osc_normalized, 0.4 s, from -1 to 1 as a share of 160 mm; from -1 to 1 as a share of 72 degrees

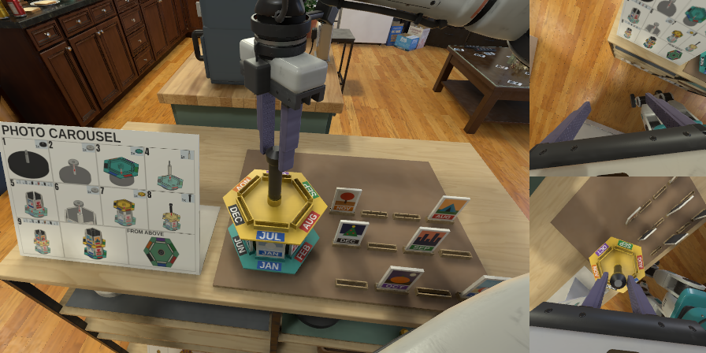R 442 -203 1072, -1 0 -100, -99 -13 1, 44. L 403 362 1176, 0 0 -100, 0 -100 0, 128. Base. Head -26 44. Camera 144 -36 1349, 65 -32 -69, -44 -90 0

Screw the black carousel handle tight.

[0.001, 0.004, -0.001, -0.001, -0.002, 0.719, 0.31, 0.000, 0.000, 0.000, 0.000, 0.000, 0.000, -1.00, 0.000, 0.000, 0.000, 0.000, 0.000]
